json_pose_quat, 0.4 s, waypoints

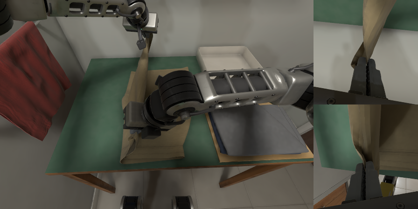R 296 60 921, 14 46 -87, 17 -88 -44, 3. L 684 42 998, 67 -11 -73, 16 99 0, 2. Base. Head 0 53. Camera 115 0 1275, 61 0 -79, 0 -100 0
{"right": {"position": [0.296, 0.060, 0.921], "rotation": [0.234, -0.966, -0.067, -0.087], "gripper": 0.003}, "left": {"position": [0.684, 0.042, 0.998], "rotation": [0.364, 0.076, 0.928, -0.032], "gripper": 0.002}, "base": [0.000, 0.000, 0.000], "head": [0.000, 0.918]}

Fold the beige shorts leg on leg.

{"right": {"position": [0.299, 0.031, 0.898], "rotation": [0.246, -0.965, -0.033, -0.081], "gripper": 0.001}, "left": {"position": [0.688, 0.004, 0.967], "rotation": [0.371, 0.113, 0.920, -0.049], "gripper": 0.000}, "head": [0.002, 0.916]}
